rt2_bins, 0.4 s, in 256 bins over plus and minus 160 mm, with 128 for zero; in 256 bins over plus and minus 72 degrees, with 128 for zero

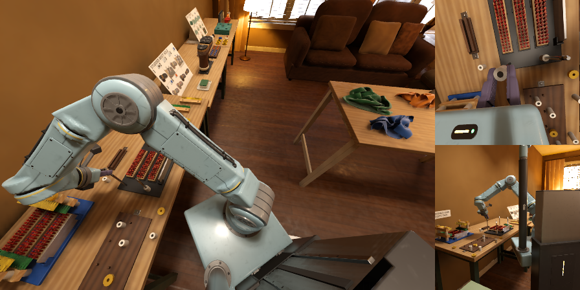R 407 402 967, 43 -34 -84, -63 -77 -1, 17. Camera 4 150 1466, 52 -28 -81, -47 -88 0

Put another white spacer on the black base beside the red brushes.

0 129 128 120 128 128 128 255
